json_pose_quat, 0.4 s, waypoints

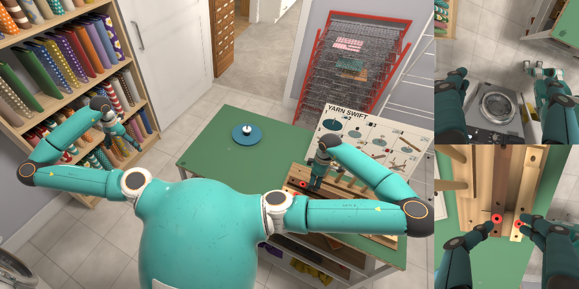R 326 -391 120, 0 -1 -100, -99 12 0, 43, tips 0 -31 145, 12 30 146, -12 30 146. L 301 428 210, 0 0 -100, 0 -100 0, 126, tips 0 75 145, 12 -74 147, -12 -74 147. Base. Camera -248 -149 955, 64 17 -75, 21 -98 -5
{"right": {"position": [0.326, -0.391, 0.120], "rotation": [0.002, 0.663, -0.748, 0.003], "gripper": 0.043, "thumb": [0.000, -0.031, 0.145], "index": [0.012, 0.030, 0.146], "middle": [-0.012, 0.030, 0.146]}, "left": {"position": [0.301, 0.428, 0.210], "rotation": [0.001, 1.000, 0.001, 0.000], "gripper": 0.126, "thumb": [0.000, 0.075, 0.145], "index": [0.012, -0.074, 0.147], "middle": [-0.012, -0.074, 0.147]}, "base": [0.000, 0.000, 0.000]}

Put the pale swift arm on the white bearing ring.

{"right": {"position": [0.259, -0.462, 0.071], "rotation": [0.000, 0.585, -0.811, 0.001], "gripper": 0.044}, "left": {"rotation": [0.000, 1.000, 0.001, 0.000]}}
